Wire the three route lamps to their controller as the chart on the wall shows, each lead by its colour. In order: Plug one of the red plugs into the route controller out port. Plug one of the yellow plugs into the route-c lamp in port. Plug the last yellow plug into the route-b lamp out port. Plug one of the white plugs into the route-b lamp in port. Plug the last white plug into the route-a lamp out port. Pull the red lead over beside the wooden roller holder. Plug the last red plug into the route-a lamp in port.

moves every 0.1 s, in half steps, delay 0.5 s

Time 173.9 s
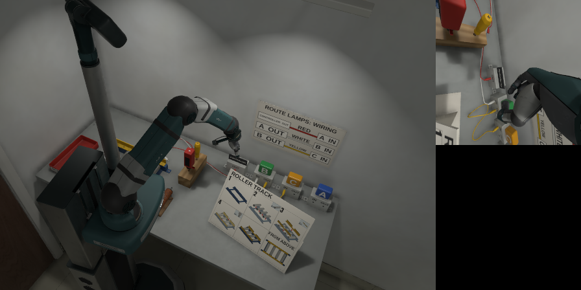C547 R542803508537587467499536593011t518529607i518565608m506544574e481688451

R494498501501500498500 B449500497
B442500496
B436501495
B433501494
B434501496
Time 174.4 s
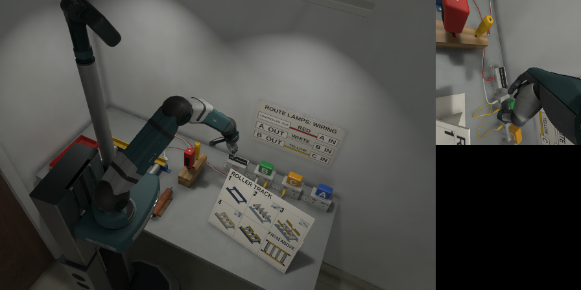C547 R537804507535587466502536593011t518529607i518565608m506544574e474688452

B437500497
B443500497
B450500496
B460500496
B471500497
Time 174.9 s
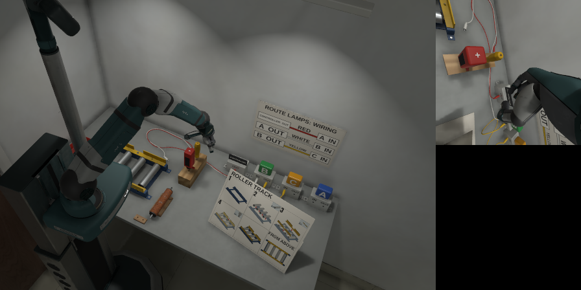C547 R509803515535587466504535593011t518529607i518565608m506544574e445687461

B483500499
hold
hold
hold
hold
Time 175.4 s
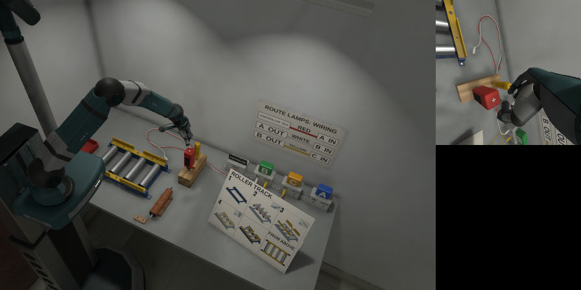C547 R483803523535587465505535593011t518529607i518565608m506544574e419687469

hold
hold
hold
hold
hold
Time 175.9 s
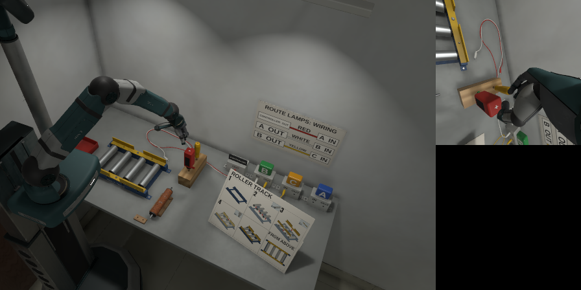C547 R480803524535587465505535593011t518529607i518565608m506544574e415687471

R494512508504506501500t499495500i499505500
R489528519509512502500t498489501i498512499
R481546529512518504500t499489501
R477556538516524505500t498493500i499507500
R471566543521528505500t500497499
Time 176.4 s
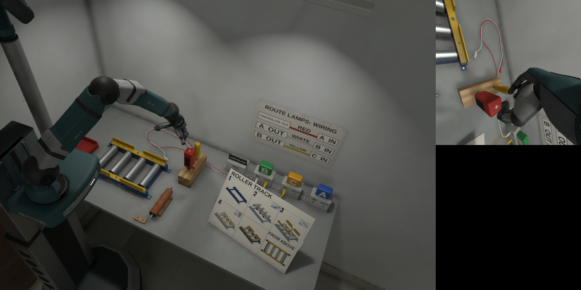C547 R480803524535587465505535593011t518529607i518565608m506544574e415687471

R468570546522528507500t500499499
R470572547521528508500
R470572547523528509500
R468572546523528509500
R467574545524528508500
